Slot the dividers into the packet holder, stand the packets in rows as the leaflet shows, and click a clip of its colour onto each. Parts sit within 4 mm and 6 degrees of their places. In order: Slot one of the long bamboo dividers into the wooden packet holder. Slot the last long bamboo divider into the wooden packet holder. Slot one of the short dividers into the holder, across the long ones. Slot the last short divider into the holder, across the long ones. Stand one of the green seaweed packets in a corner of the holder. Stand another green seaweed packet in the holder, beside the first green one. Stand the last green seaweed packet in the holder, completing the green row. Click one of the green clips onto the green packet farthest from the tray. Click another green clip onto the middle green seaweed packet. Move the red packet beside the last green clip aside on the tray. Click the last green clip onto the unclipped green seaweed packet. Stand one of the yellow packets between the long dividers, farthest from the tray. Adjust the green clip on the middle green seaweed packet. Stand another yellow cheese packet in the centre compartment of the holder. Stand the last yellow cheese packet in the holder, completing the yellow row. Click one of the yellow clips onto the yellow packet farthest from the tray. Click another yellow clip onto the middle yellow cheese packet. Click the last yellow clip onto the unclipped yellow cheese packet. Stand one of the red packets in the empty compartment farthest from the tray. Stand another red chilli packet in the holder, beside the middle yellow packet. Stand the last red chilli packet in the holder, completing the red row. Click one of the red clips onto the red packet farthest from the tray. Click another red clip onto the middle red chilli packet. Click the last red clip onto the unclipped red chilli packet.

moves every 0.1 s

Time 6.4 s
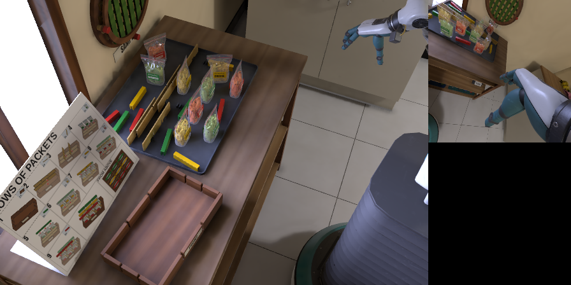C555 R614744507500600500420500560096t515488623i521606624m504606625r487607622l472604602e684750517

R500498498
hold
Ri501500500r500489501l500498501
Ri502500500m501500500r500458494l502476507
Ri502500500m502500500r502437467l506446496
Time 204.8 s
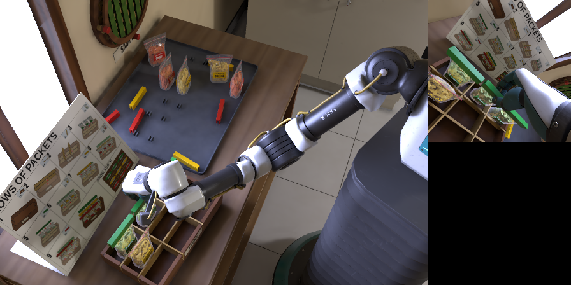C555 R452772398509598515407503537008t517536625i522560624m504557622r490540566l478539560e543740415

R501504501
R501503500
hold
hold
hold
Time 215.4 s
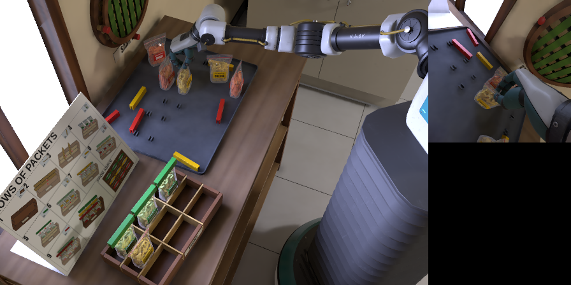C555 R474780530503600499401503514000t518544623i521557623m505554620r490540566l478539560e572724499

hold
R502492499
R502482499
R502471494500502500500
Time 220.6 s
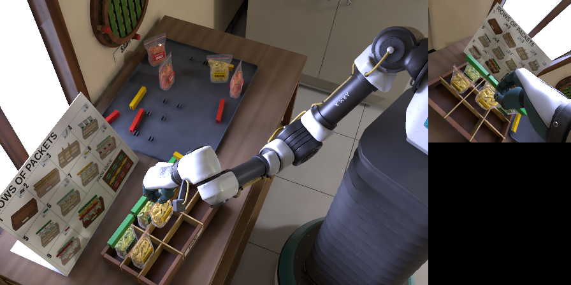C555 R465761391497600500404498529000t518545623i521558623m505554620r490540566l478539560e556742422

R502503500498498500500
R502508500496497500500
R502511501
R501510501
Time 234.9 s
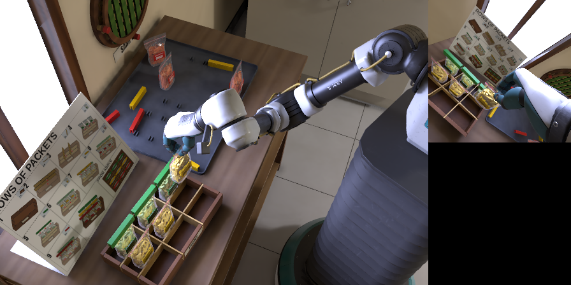C555 R479739412498600500404498529000t517545623i521559623m505554620r490540566l478539560e551740447

hold
hold
hold
hold
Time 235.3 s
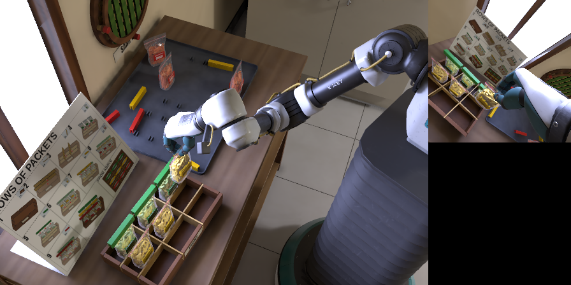C555 R479739413498600500404498529000t517545623i521559623m505554620r490540566l478539560e551740447

R501511499
R501525500
R502538500
R501543500
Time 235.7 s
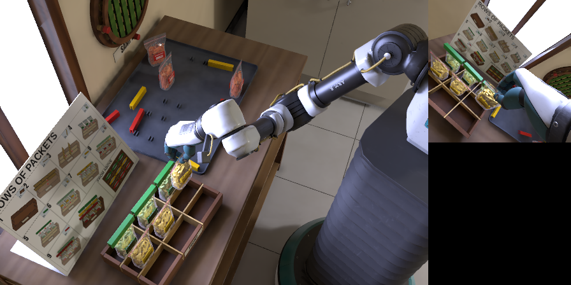C555 R479748413498600500404498529000t517545623i521559623m505554620r490540566l478539560e555743449

R501540500
R501531500
R502516500
hold
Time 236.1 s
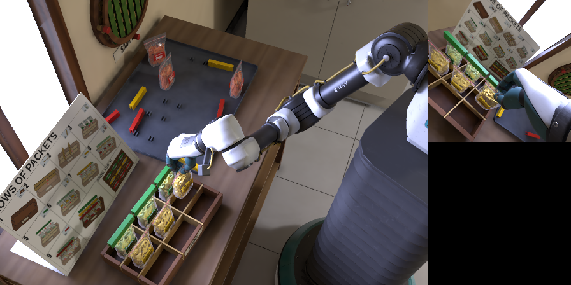C555 R479761413498600500404498529000t517545623i521559623m505554620r490540566l478539560e561747451

hold
R501498499
hold
R501501500498500500500
R501505501496498499500
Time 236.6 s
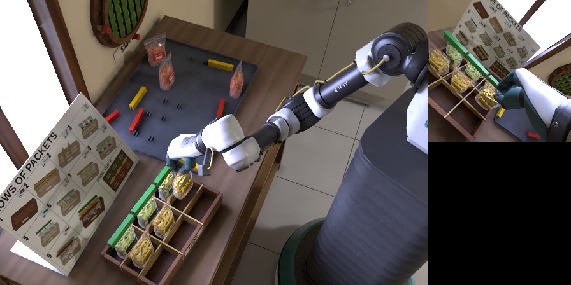C555 R479762413498600499404498529000t517545623i521559623m505554620r490540566l478539560e562747452

R501508501495497499500
R501509500
R501510500
R502512499
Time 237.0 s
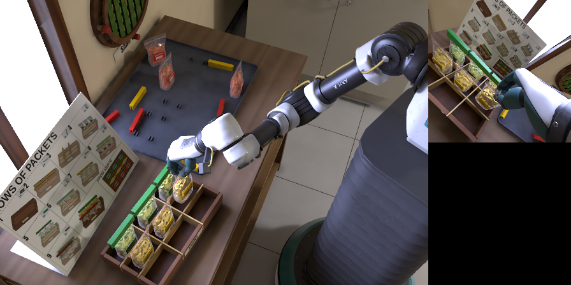C555 R479766413499600495404500526000t517545623i521559623m505554620r490540566l478539560e563747456

R501515499
R501518499
R501519499
R501516500
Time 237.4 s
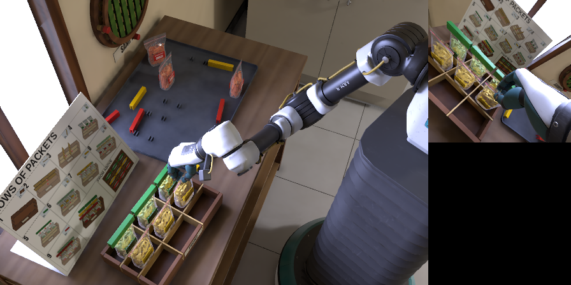C555 R479774413499600495404500526000t517545623i521559623m505554620r490540566l478539560e566749455

R501510500
hold
hold
hold
hold
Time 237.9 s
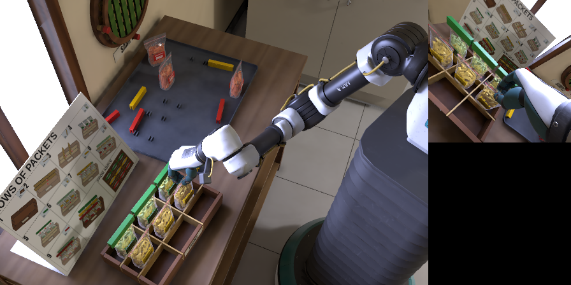C555 R479776413499600495404500526000t517545623i521559623m505554620r490540566l478539560e567749455

hold
R501500499
R501500498
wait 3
Rt499510496i500496499m500496498
Rt501500500i500499500m500499500
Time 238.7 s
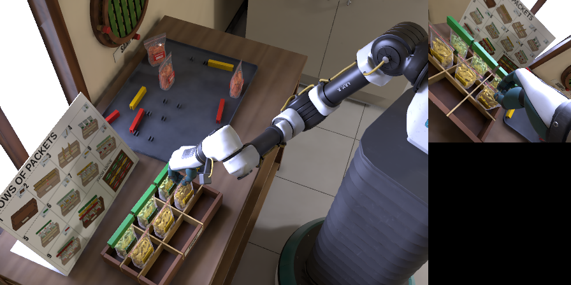C555 R479776413499600495404500526000t517545623i521559624m504555620r490540566l478539560e567750455

Rt500498500i500502500m500502500
Rt500496500i500504500m500504500
Rt499483501i500512501m500513503
Rt498480501i501514501m501516504
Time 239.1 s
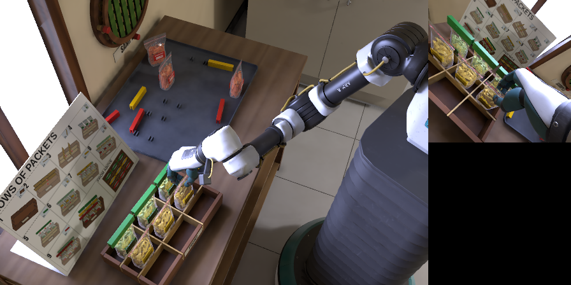C555 R479777413499600495404500526016t517534624i521568624m504563622r490540566l478539560e567750455

Rt498485501i502509501m501510504
Ri502500500m501503502
Ri502497500m501500501
hold
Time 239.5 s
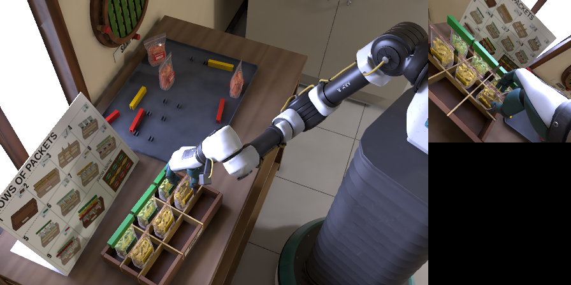C555 R479777413499600495404500526032t516524624i523571625m506570625r490540566l478539560e567750455

hold
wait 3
R501492500
R501480500
R500471499
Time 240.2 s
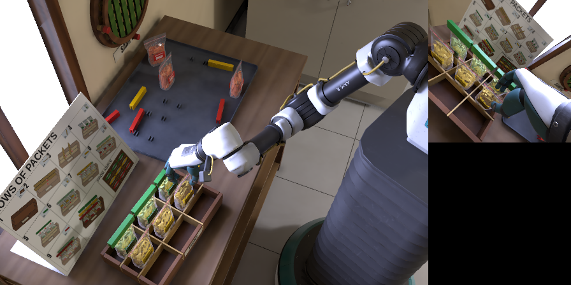C555 R479772413499600494404500526032t515523624i524570625m506570625r490540566l478539560e566749455

R500469499
R501475500
hold
hold
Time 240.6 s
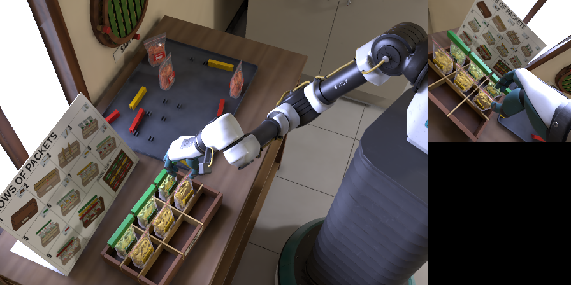C555 R479765413499600495404500526032t515523624i524570625m506570625r490540566l478539560e562747456

R501498499
R501498499
hold
hold
B501498496
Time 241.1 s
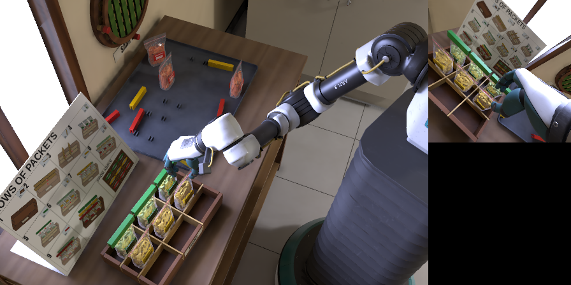C555 R479765413499600495404500526032t515523624i524570625m506570625r490540566l478539560e562747456

B505491483
R500499500 B511482465
B516473448
B519467437
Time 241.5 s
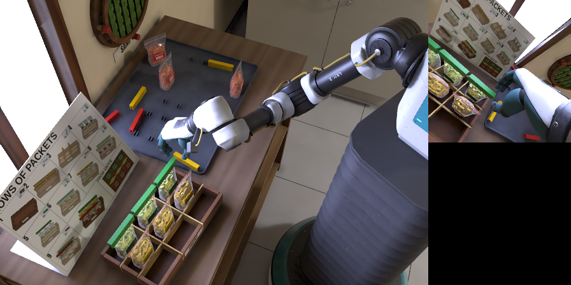C555 R472764433498600495407500537032t515523624i524570625m506570625r490540566l478539560e559747465

B520464433
B518466437
B515472447
B511481462
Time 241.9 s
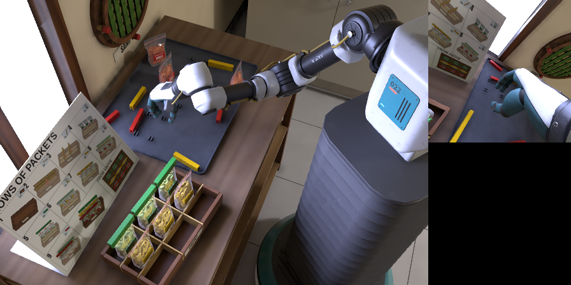C555 R463765466498600495415501552032t515523624i524570625m506570625r490540566l478539560e556747483

B506490480
hold
hold
hold
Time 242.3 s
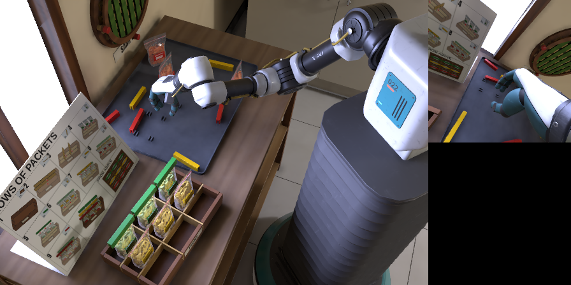C555 R464764469497600495416500554032t515523624i524570625m506570625r490540566l478539560e556747485

hold
hold
hold
hold
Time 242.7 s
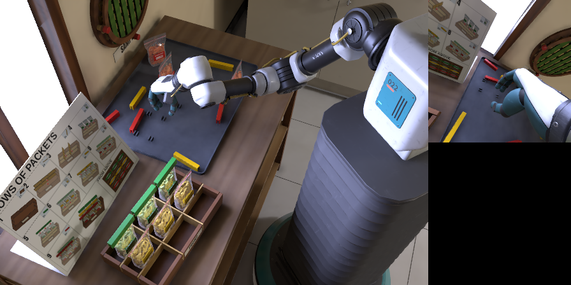C555 R463765470497600495416500554032t515523624i524570625m506570625r490540566l478539560e555747486

hold
hold
R501502499e500502503
R500510500e500510503
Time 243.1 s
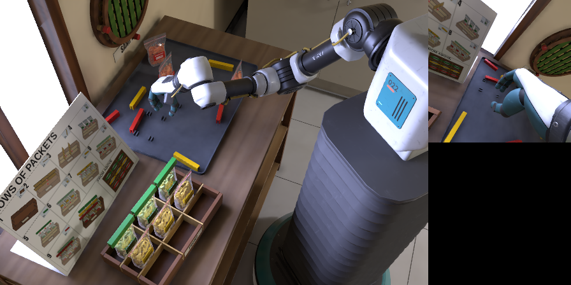C555 R463766469497600495416500554032t515523624i524570625m506570625r490540566l478539560e556747486

R501520500e500519503
R501526500e500524503
R501526499e500525502
R500522499e499523503
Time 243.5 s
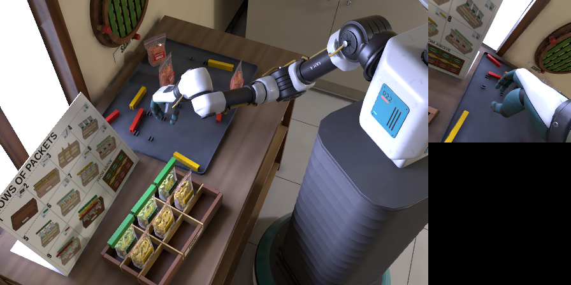C555 R463777469497600495416500554032t515523624i524570625m506570625r490540566l478539560e556756486

R501516499e497521504
R501507499e496514505
hold
hold
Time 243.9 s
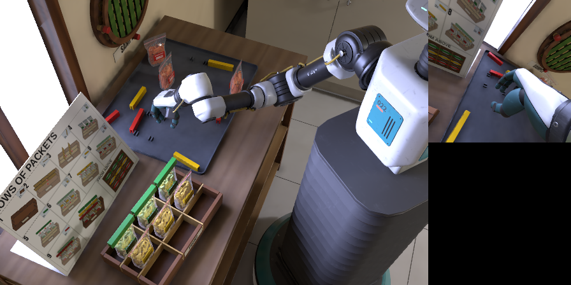C555 R463780469497600495416500554032t515523624i524570625m506570625r490540566l478539560e555763487

hold
hold
hold
R495501509500498499500
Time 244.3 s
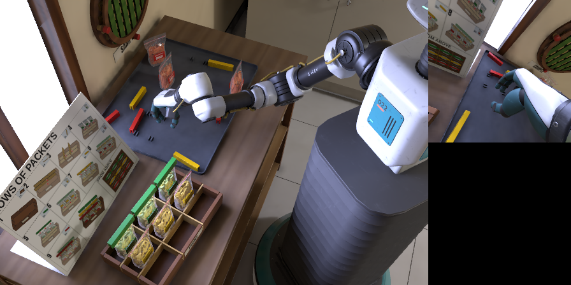C555 R463780469497600495415500553032t515523624i524570625m506570625r490540566l478539560e555762487

R488502519500496499500
R481503531500495499500
R477504537500494498500
R474504542501493498500
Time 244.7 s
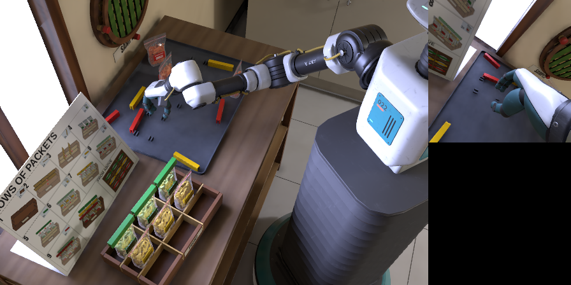C555 R455782483501600495412503547032t515523624i524570625m506570625r490540566l478539560e552754498

R472504543501492499500
R472504543501492499500
R472504543500492499500
R472504544501492498500
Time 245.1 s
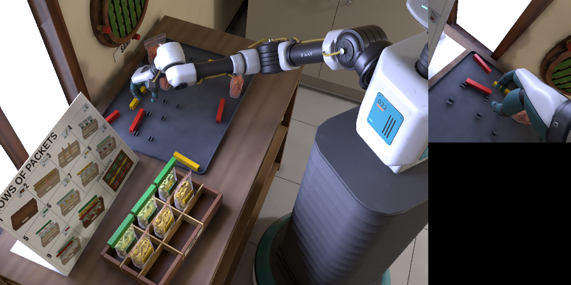C555 R443785500504600496407505536032t515523624i524570625m506570625r490540566l478539560e546746504

R473505544501492498500
R475508539501492499500
R480512531501494500500
R489518518501496500500
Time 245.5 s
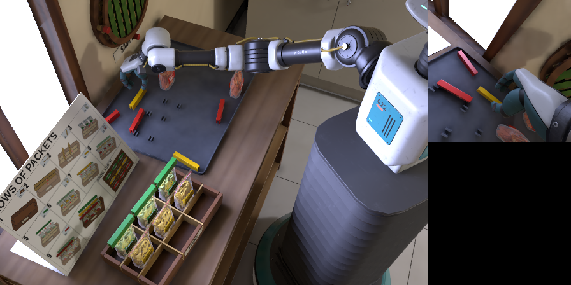C555 R434789516507600497404507527032t515523624i524570625m506570625r490540566l478539560e535740498

R496521506
R500514500
R502505498
R502498499
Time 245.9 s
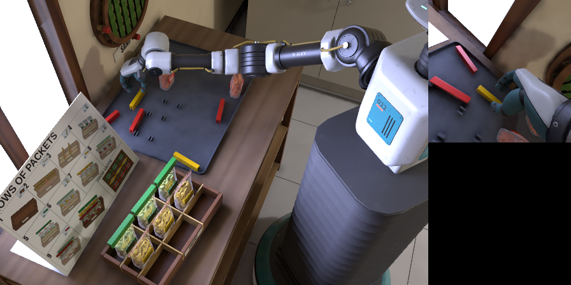C555 R433794517507600498404507526032t515523624i524570625m506570625r490540566l478539560e533740494

hold
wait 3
R502497500
R503497500
hold
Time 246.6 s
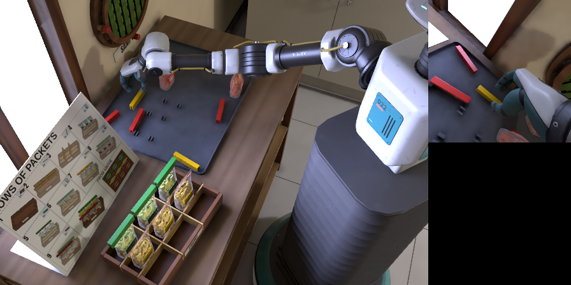C555 R433794517507600498404507526032t515523624i524570625m506570625r490540566l478539560e533740495

hold
hold
R501504498
R501511497
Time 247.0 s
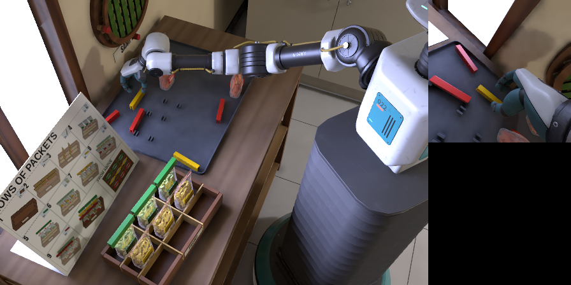C555 R433795517507600498404507526032t515523624i524570625m506570625r490540566l478539560e533740494

R502516497
R502516498
R502515499
R502513499
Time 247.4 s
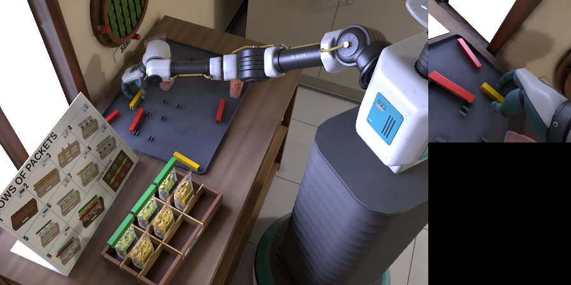C555 R433803516507600497404507526032t515523624i524570625m506570625r490540566l478539560e531741490

R502507499
hold
hold
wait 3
R503498500
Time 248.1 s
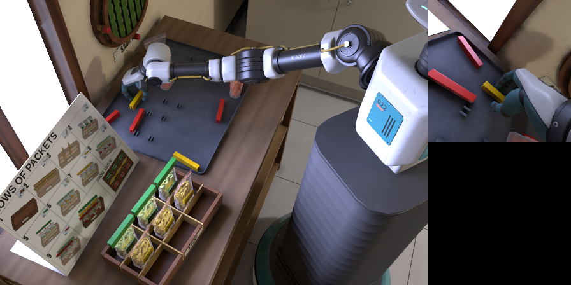C555 R433805516507600498404507526032t515523624i524570625m506570625r490540566l478539560e530741489

hold
hold
hold
Rt501513501i498494501m497493502
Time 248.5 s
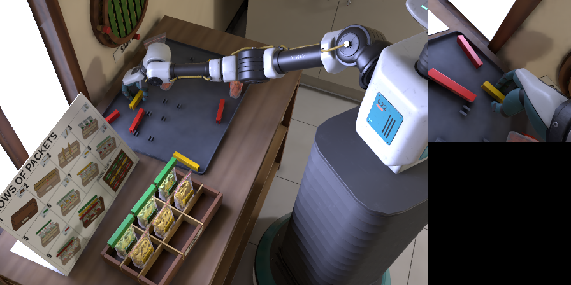C555 R433805516507600498404507526031t515524624i524570625m506570625r490540566l478539560e530741489

Rt501517499i498490499m498489497
Rt502519497i498489497m499488495
Rt502516496i499488496m500488494
Rt503521493i499488496m500489495
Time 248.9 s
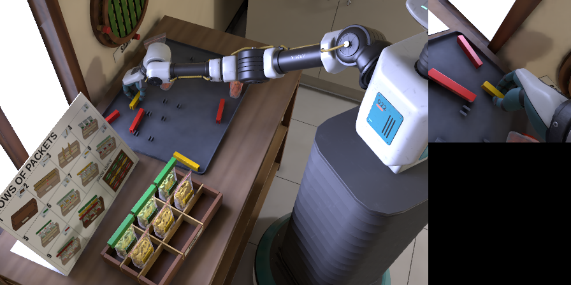C555 R433805516507600498404507526009t517536625i522562624m504559622r490540566l478539560e530741489

R502497499t503525491m501489494
Rt502526489i500488495m501489493
Rt501527489i500487495
hold
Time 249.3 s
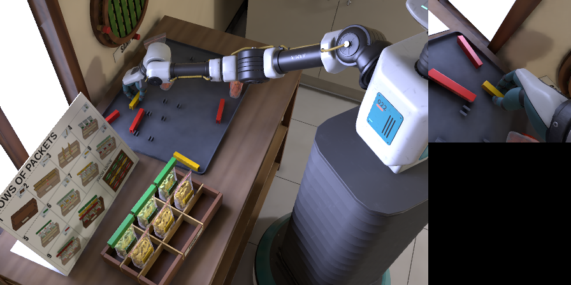C555 R433805516507600498404507526008t517537625i523561624m503558622r490540566l478539560e530741489

Rm501489494
hold
hold
R502487499
R502474499
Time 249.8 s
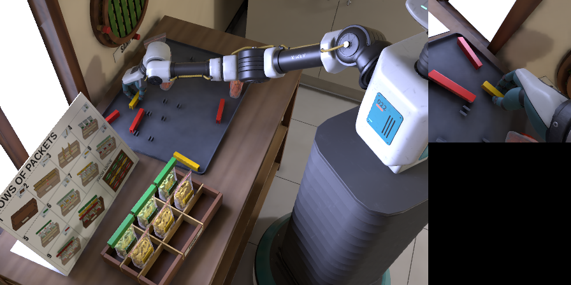C555 R433802516507600498404507527008t517537625i523561624m504559622r490540566l478539560e531741490

R503460499
R504453494500501500500
R505449484500504500500
R507451472499507499500
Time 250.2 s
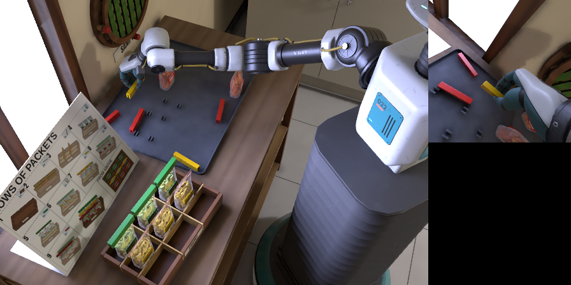C555 R434784512506600498405507530008t517537625i523561624m504559622r490540566l478539560e535740498

R509458460499509498500
R510464453499511498500
R510470448499512498500
R510471447499513498500
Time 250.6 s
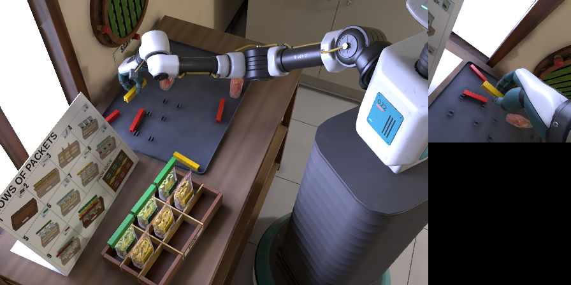C555 R438771494508600495411509544008t517537625i523561624m504559622r490540566l478539560e535743493

R510473447499513498500
R511473446498513498500
R511473446498513498500
R511472446499513498500
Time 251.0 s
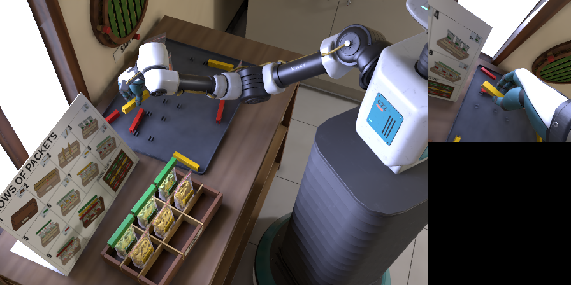C555 R442761473508599492421511560008t517537625i523561624m504559622r490540566l478539560e529746476

R511473447499513499500
R511475447499512499500
R510487451499511499500
R509502458499510498500
